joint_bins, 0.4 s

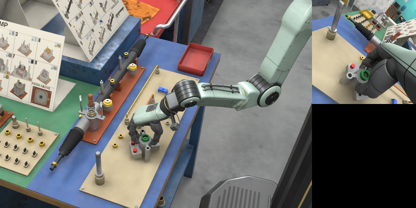R joints -43 9 104 -24 -85 39, 518 313 975, 0 0 -100, 100 1 0, 37, tips 19 26 149, 30 83 150, 7 82 150, -14 51 68. Torso joints 786. Camera 276 1249 2034, 16 -72 -68, -96 -26 5

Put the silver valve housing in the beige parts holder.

128 127 125 127 132 130 49 128 128 128 128 128 128 128 128 128 128 128 128 128
